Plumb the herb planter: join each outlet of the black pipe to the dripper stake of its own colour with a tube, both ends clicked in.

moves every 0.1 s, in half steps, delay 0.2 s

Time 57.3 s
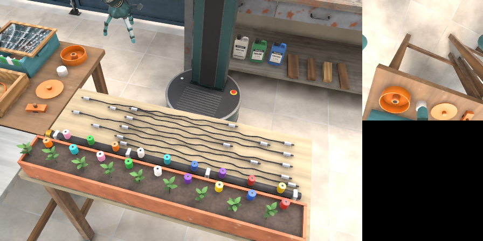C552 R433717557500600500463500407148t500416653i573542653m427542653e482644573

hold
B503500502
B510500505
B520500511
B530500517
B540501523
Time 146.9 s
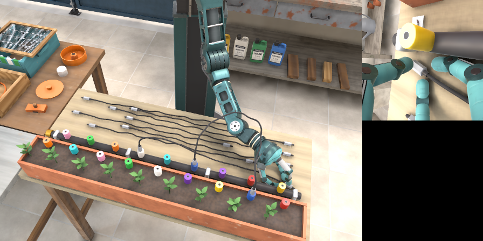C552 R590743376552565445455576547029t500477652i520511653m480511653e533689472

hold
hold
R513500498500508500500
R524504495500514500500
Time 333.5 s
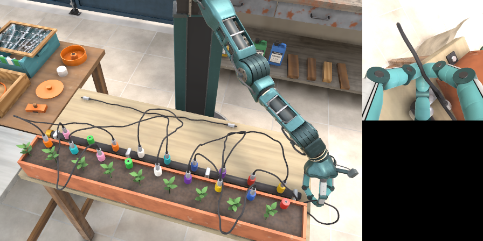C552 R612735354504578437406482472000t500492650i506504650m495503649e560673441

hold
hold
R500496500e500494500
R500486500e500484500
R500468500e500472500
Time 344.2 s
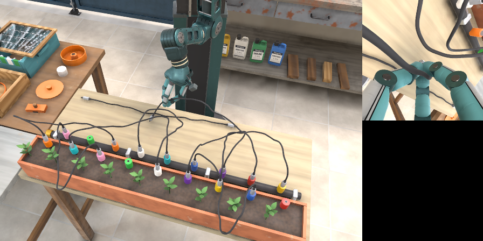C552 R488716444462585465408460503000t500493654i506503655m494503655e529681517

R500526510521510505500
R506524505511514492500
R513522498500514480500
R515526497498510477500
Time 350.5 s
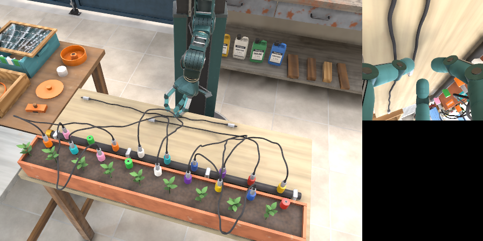C552 R494732447454581463464445425020t500481650i516509650m485509650e524680520

R494506502530446530500
R497504502531448529500
R498502504533448528500
R499502506534450530500
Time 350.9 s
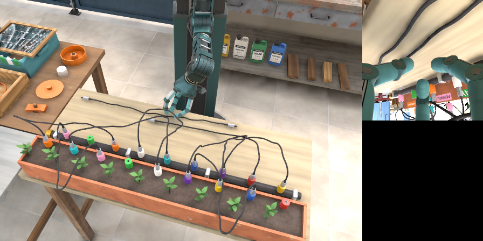C552 R493733447453579460511460409028t500478652i519511652m481511652e522680521

R497502507537450530500
R500500507538452529500
R503498508538454529500
R503500508540454531500
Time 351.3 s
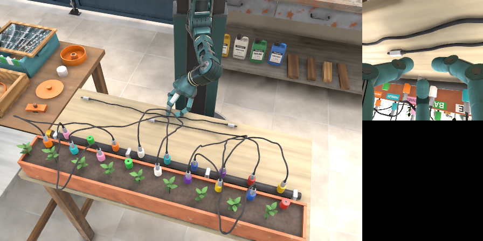C552 R492734449452579462551490415029t500478652i520511652m480511652e520680520

R503500510541456532500
R504500512542458531500
R505502514545460532500
R505504514546462533500
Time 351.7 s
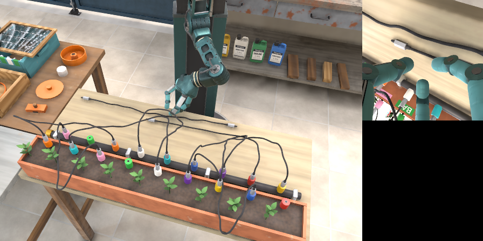C552 R493734451446578469575527440029t500478652i520511652m480511652e517680520

R503508515546464533500
R501514514548470532500
R493516507547478530500
R479518488538490525500
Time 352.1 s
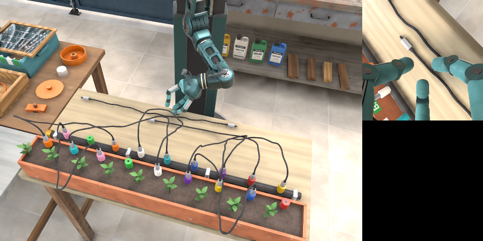C552 R493734454436573478576561478029t500478652i520511652m480511652e516681518

R466516470526498516500
R460508462513500508500
R465502469
R478500484
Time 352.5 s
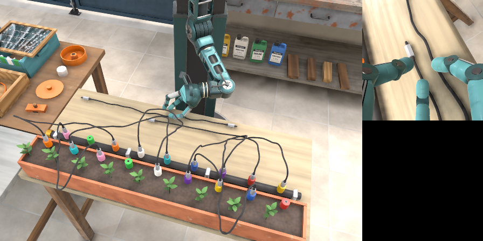C552 R489738452425565492565576505029t500478652i520511652m480511652e520681511

hold
hold
hold
hold
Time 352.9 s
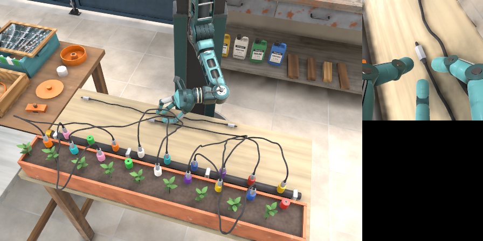C552 R483738448424565493564576507029t500478652i520511652m480511652e521682508

R489500495499496498500
R475502493499494498500
R465514496
R462526495
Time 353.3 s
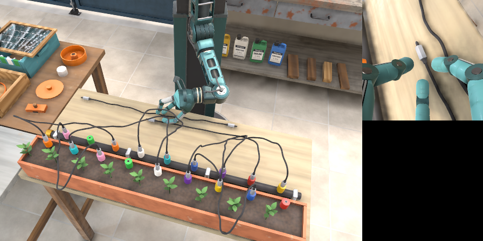C552 R483738448424565492565576507029t500478652i520511652m480511652e521682509

R468526494
R479518495
R492510499
Rt500502500i499499500m502499500
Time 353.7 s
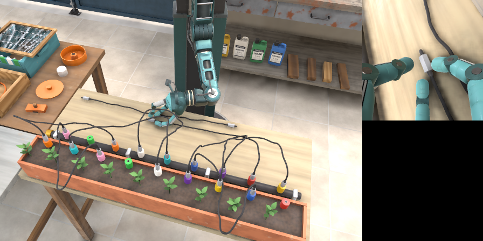C552 R475742447425565490565576508029t500478652i520511652m480511652e521682508

Rt500503499i497498499m504498499
R499504498t500513495i485491493m516491492
R499506498t500525486i470483479m530482478
Rt500528482i467481473m533481472
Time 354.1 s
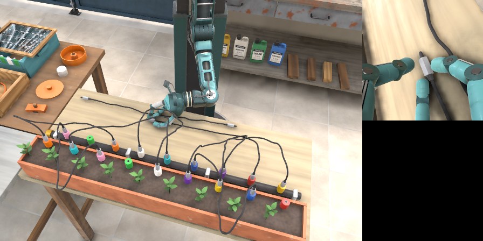C552 R474743447425565491565576508025t500479652i518511652m482510652e522682507

R500502500t500518488i471483475m530483475
Rt500507497i472484478m528484477
Rt500509495i469482473m532482472
R499502498t500510494i468481472m533481471
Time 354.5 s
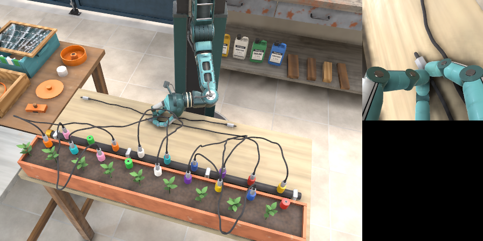C552 R474744447425565491565576508001t500501641i511506648m489506649e522682507

Rt500512492i466481469m534480469
Rt500513491i465480468m535480467
Rt500514490i464479466m536479465
Ri464479464m537479464
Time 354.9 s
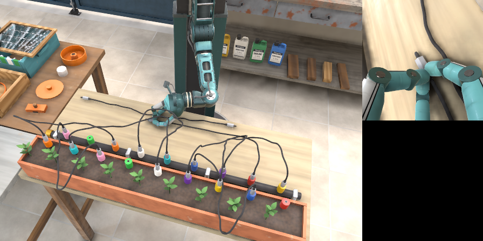C552 R474744447425565491565576508000t500501642i511506650m490506650e522682507

R499500498t500515489i463479463m537478463
R506482501t500516488i462478462m538478461
R516458505t500517487i462478460m539478460
R545438514499500498500t500517486i461477459m539477458
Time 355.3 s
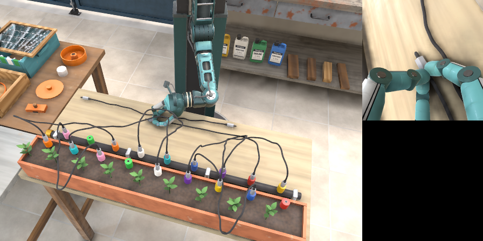C552 R474744447425565490565576508000t500502643i510506650m490506650e522682507

R576430516498498497500t500518485i460477457m540477457
R600430502494494492500i460477456m540477456
R610436482491490484500t500519484i460477455m541476454
R612444461486486478500t500519483i459476453m541476453
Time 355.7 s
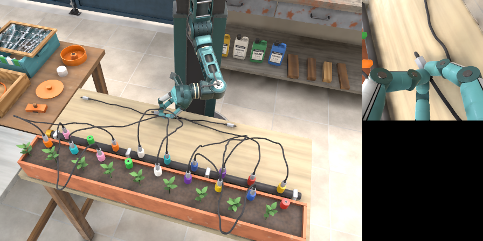C552 R484732449426566489566575508000t500502643i510506651m490506651e519681514

R610452445481484474500
R611456435480484472500t500520482i458476451m542476451
R610456430479486471500i458476450m542475450
R605460426478490469500t500521482i457475449m543475449
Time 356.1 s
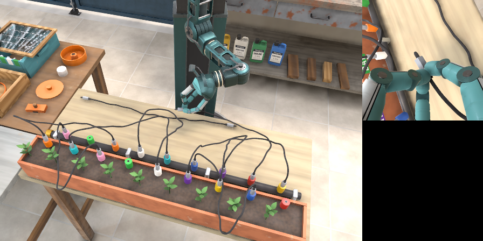C552 R508720441438574475575566507001t500502642i510506651m490506651e519681510

R602460423476494468500
R599460418477498465500
R595462416477500462500
R589462411478504459500
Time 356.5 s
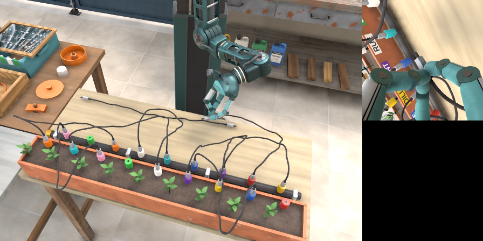C552 R531711424457580457587549503001t500502643i510506651m490506651e528681499

R582462406479508458500
R576464398483512456500
R572468391484512455500
R564474387486514451500
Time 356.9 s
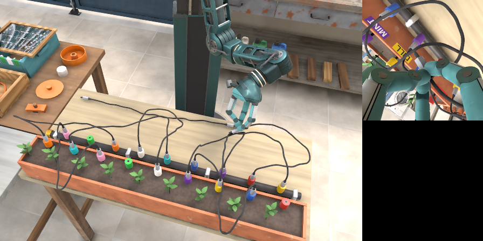C552 R551703404479581445598521494001t500502643i510506651m490506651e540677484

R559478383490516445500
R553482382494520440500
R548488386497522438500
R540498395499524437500
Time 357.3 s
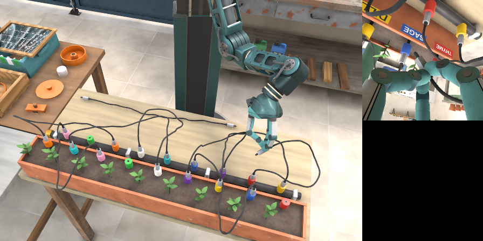C552 R566697378502578437597484483001t500502643i510506651m490506651e548667465

R532506408500524438500
R523516429502524444500
R514524451504522455500
R507536473506516471500
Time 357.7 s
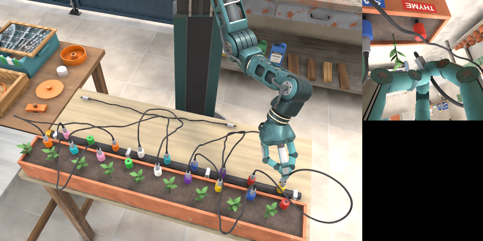C552 R575695355524570433575443468001t500502643i510506651m490506651e548653448

R502542489502508486500
R499530498501502494500
R498512501
hold
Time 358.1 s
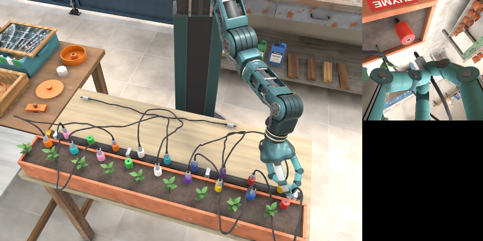C552 R578702347531565431555428458001t500502643i510506651m490506651e546647442

hold
hold
hold
hold
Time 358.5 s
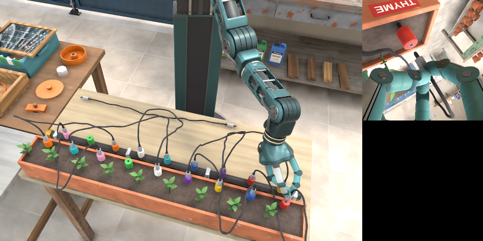C552 R577703347532565431555428458001t500502643i510506651m490506651e546647441

R501508502
R501516502498500501500
R502516499
R500516500
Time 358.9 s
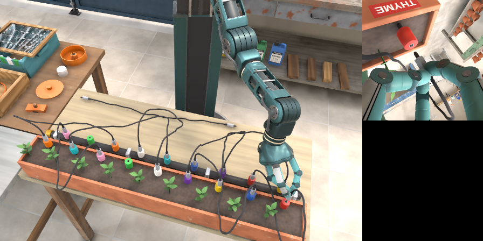C552 R577704348532565431555428458001t500502643i510506651m490506651e546647441

R500512500
R498512501
R500514503
R498520504
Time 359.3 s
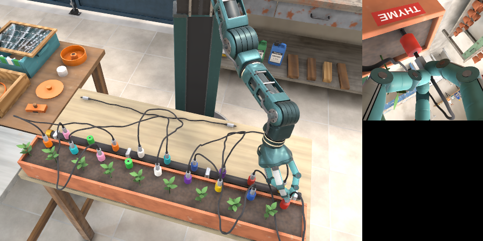C552 R578707347532564430555428458001t500503642i510506651m490506651e546646441

R496524505
R495526506t500515486m543475448
R495528506t500499504i456475447m544474446
R495532506t500496508i455474446m545474445
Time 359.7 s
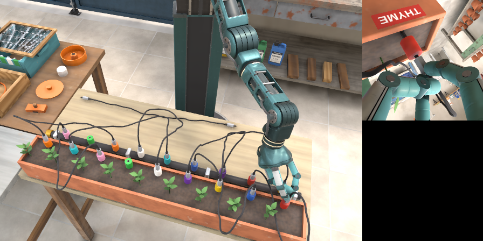C552 R578708347532563430555427459012t500520628i510506651m490506651e546646441

Rt500500505i453473445m547473444
R494530509t500506499i453473444m548472443
Rt500507496i453473444
R501506494500500500500i452472443m549472442
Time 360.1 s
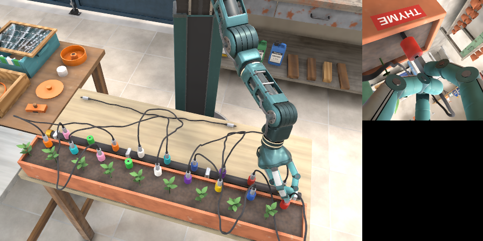C552 R578709347533562429555426460012t500520633i510506651m490506651e546646441

Rt500501499i452472442m549472441
Ri452472441m549472440
Rt500500501i452472440m549472439
hold
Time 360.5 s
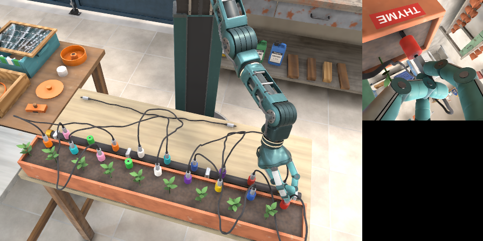C552 R578708347533561428554425461015t500526629i509505652m491505652e546647442

Rt500501499i452472439
Rm549472438
Rt500501499
Ri453473441
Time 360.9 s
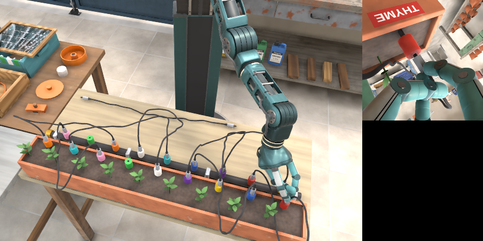C552 R578708347533561428554425461015t500526630i509505652m491505652e546647442

R498510501t500494505i456475451m545474450
Rt500483514i470483477m531482477
Rt500466521i495497497m505497497
Rt500463517i507504500m493504500
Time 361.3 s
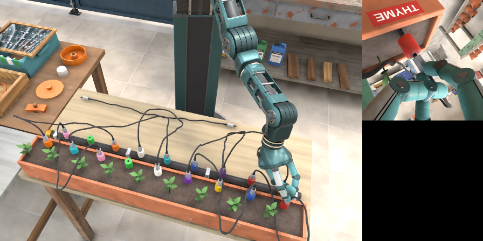C552 R578708347533561428554425461013t500523632i509505653m491505653e546647441

Rt500469510i513507499m487507499
Rt500474508m488507498
Rt500486502i506504500m491505499
Rt500491500m498501500
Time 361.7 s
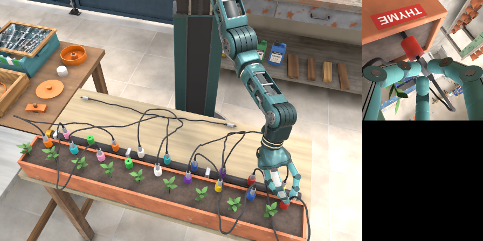C552 R578709347533562429554426461020t500485651i517510652m483510652e546647441

Ri499500501m502499501
R500500503t500495501
hold
Rt500500501
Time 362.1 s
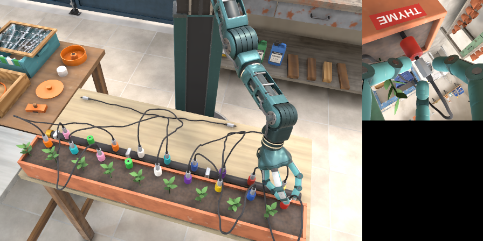C552 R578709347533562429554426461033t500474651i520512653m479512652e546646441

Rt500502500
Rt500503500
hold
Rt500502500
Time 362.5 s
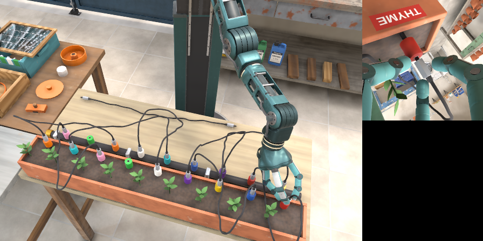C552 R578709347533562429555426460031t500474652i520511653m480512653e546646441

R499498498500498503500
R498494497494492509500t500501500
R498490497489490513500
R497494500491494509500
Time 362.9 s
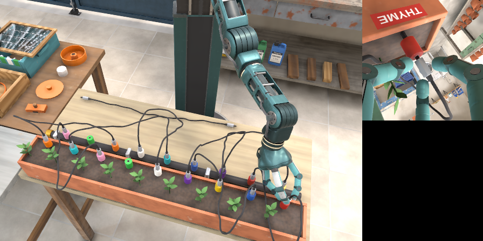C552 R578709346532562429556427462029t500477652i520511653m480511653e546646441

R498498501497498502500
hold
hold
Rt500503500i497499499m503498500
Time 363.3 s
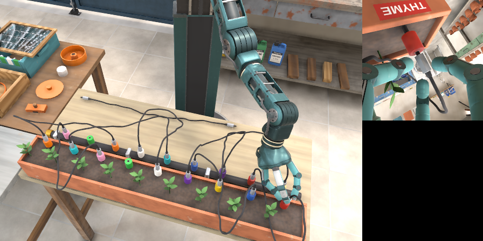C552 R577708346532561427562428467029t500477652i520511653m480511653e546648443

Rt500505498i492495496m507496497
Rt500500501i499499500m501500500
Rt500503499i495497498m505497498
Rt500512495i486492492m515491492
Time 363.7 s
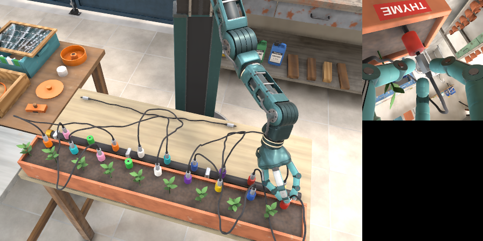C552 R577708346532561427561428467020t500481651i515509651m484509651e546649443

Rt500502500i499500501m501500501
Rt500501500i498499500m501499500
R500500500t500499501i497498499m501500500
hold
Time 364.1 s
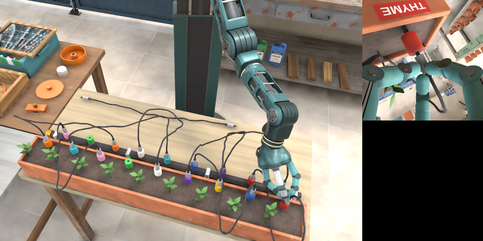C552 R578708346532561427561428467011t500486650i512507650m489506650e546649443

hold
Rt500501500i497498499
hold
Rm502499499
Rt500501500
hold
Ri496498499m503499500
hold
Rt500501500
Ri496497498m503498499
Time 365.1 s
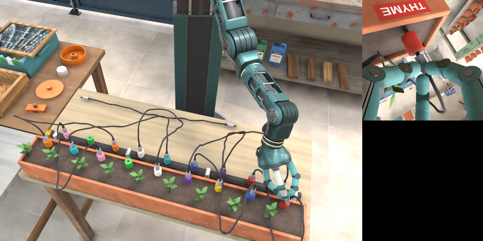C552 R578708346532561427561428467008t500488650i511506651m490506650e546649443

Rt500501500
Rt500501500i495497498
Ri494497497m504498498
Rt500502499i493496496m505497497
Rt500503499i492495496m506496497
Rt500503498i491495495m507496496
Rt500503499i490494495m509495496
Rt500503499i488493494m510494495
Rt500503499i487493493m511494494
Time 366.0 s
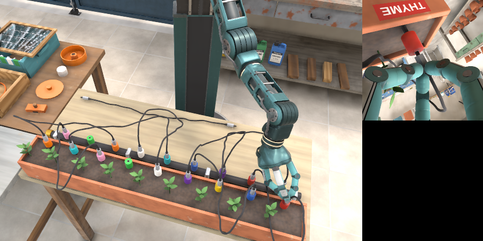C552 R578708347532561427561428467004t500493649i511506651m491505651e546649443

Rt500504498i486492492m512493493
Rt500505498i484491491m513492492
Rt500505498i483490490m514492491
Rt500505497i482490489m516491490
Rt500506497i481489488m517490489
Rt500507496i480488487m518490488
